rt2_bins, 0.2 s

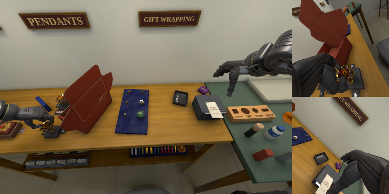R 434 -312 258, 0 0 -100, 100 0 0, 81, tips 13 -10 103, 18 89 104, 3 90 105, -11 90 102, -24 88 86. L 440 406 68, 0 0 -100, -42 91 0, 12, tips 15 -22 90, 14 -57 92, 5 -37 62, -9 -34 55, -18 -32 49. Base. Camera 129 -7 567, 65 -6 -76, -9 -100 0

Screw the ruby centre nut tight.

0 128 128 128 128 128 128 0 128 128 128 128 128 128 128 128 128 128 128 128 128 128 128 128 128 128 128 128 128 215 128 128 128 128 128 128 128 128 128 128 128 128 128 128 128 128 128 128
